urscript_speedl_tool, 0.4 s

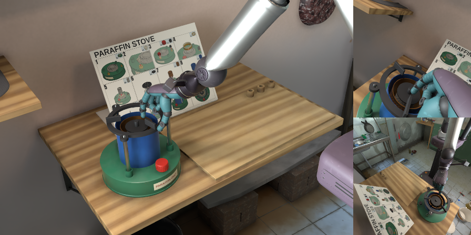R -93 652 963, -32 94 -8, -68 -18 71, 35, tips 15 13 124, 15 81 125, 6 43 74, -10 40 66, -21 39 60. Base. Camera 868, -2 56 83, 100 4 0

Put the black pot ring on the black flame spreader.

speedl(in_tool([0.004, -0.089, -0.170, 0.03, 0.24, 0.33]), a=5)
rq_move(65)
set_thumb([0.000, -0.050, -0.002])
set_index([0.000, 0.049, -0.005])
set_middle([0.000, 0.000, 0.000])
set_ring([0.000, 0.000, 0.000])
set_little([0.000, 0.000, 0.000])
set_base([0.000, 0.000, 0.000])
